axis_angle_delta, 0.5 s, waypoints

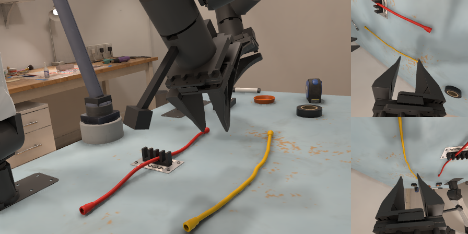R 368 -127 116, 11 55 -83, -99 -1 -14, 36. L 257 132 110, 35 -44 -83, -5 87 -49, 42. Camera 578 -527 262, -54 79 -28, 83 55 -7

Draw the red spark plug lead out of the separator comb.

right position: 2.2 2.1 -0.6; rotation: 0.52 0.67 -0.52 10.0
left position: -1.4 -6.9 -1.0; rotation: 0.17 -0.31 -0.94 37.1; gripper: 3.6
